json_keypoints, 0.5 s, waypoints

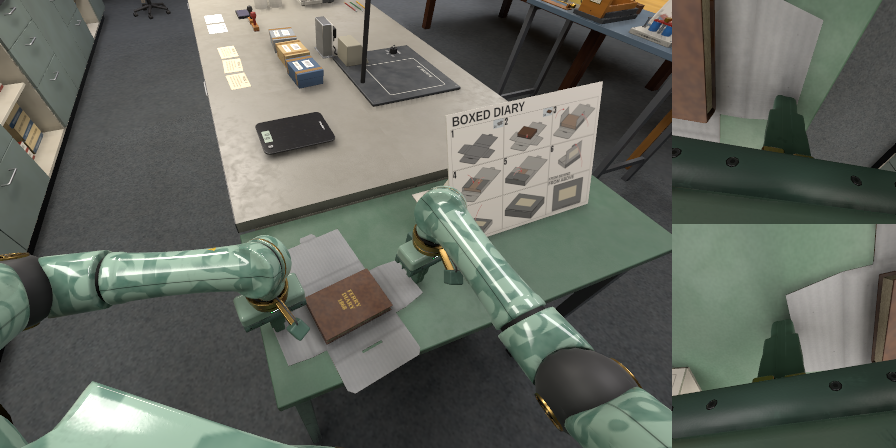R 497 -60 16, 0 -1 -100, -69 72 -1, 0. L 322 191 14, 0 1 -100, -68 73 1, 0. Base. Camera 112 19 609, 62 17 -76, 26 -97 0
{"right": {"points": [496.9, -58.9, 136.4, 504.2, -67.5, 16.5, 490.4, -53.1, 16.3]}, "left": {"points": [322.2, 190.4, 133.7, 314.8, 198.4, 13.7, 328.4, 183.7, 13.6]}, "base": [0.0, 0.0, 0.000]}

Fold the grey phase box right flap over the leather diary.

{"right": {"points": [496.1, -57.2, 135.0, 503.2, -65.2, 15.0, 489.0, -50.4, 15.0]}, "left": {"points": [322.2, 191.8, 127.4, 315.2, 198.4, 7.3, 328.8, 183.7, 7.4]}, "base": [0.0, 0.1, 0.000]}
